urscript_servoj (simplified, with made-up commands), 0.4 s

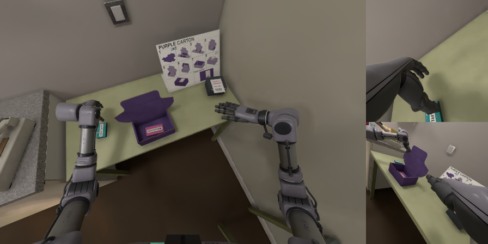R joints 11 34 121 75 -82 -21, 467 -236 945, 1 31 -95, 59 77 25, 29, tips 56 104 74, 30 143 97, 5 153 102, -20 145 97, -44 123 85. L joints 18 29 96 14 -80 25, 556 477 886, 0 -1 -100, -91 -41 1, 76, tips 15 -1 124, 25 -92 125, 5 -92 125, -15 -93 122, -38 -92 108. Torso joints 421. Base. Head 0 66. Camera 220 0 1511, 41 0 -91, 0 -100 0
right: servoj([0.1881, 0.5990, 2.1050, 1.3141, -1.4391, -0.3696])
right: rq_move(177)
right: set_thumb([0.056, 0.104, 0.074])
right: set_index([0.030, 0.143, 0.097])
right: set_middle([0.005, 0.153, 0.102])
right: set_ring([-0.020, 0.145, 0.097])
right: set_little([-0.044, 0.123, 0.085])
left: servoj([0.3215, 0.5016, 1.6701, 0.2453, -1.3999, 0.4403])
left: rq_move(54)
left: set_thumb([0.015, -0.001, 0.124])
left: set_index([0.025, -0.092, 0.125])
left: set_middle([0.005, -0.092, 0.125])
left: set_ring([-0.015, -0.093, 0.122])
left: set_little([-0.038, -0.092, 0.108])
set_torso([0.421])
set_base([0.000, 0.000, 0.0000])
set_head([-0.0006, 1.1509])

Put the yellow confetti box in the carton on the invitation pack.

right: servoj([0.1882, 0.6000, 2.1049, 1.3147, -1.4396, -0.3695])
right: rq_move(178)
right: set_little([-0.044, 0.124, 0.084])
left: servoj([0.4471, 0.5736, 1.3678, 0.2821, -1.2467, 0.4074])
left: rq_move(52)
left: set_index([0.024, -0.092, 0.125])
left: set_little([-0.038, -0.093, 0.108])
set_base([0.000, 0.000, -0.0001])
